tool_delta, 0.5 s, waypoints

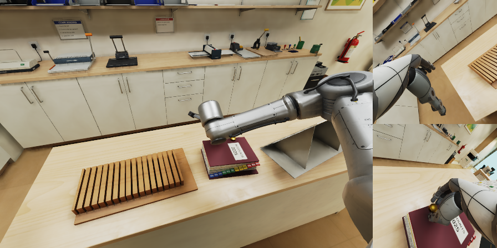R 141 503 530, 0 100 0, 65 0 76, 31, tips 15 28 134, 25 75 135, 7 76 135, -11 44 71. L -566 206 176, 0 100 0, 21 0 -98, 104, tips 9 10 133, 25 -112 135, 6 -113 135, -11 -113 131. Base. Head -12 38. Camera 584, 0 62 79, 100 0 0

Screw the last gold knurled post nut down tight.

R500500502499500506471t502527492i499487496m499487496r500500495 L500500500500500500500 B500500500 E500500
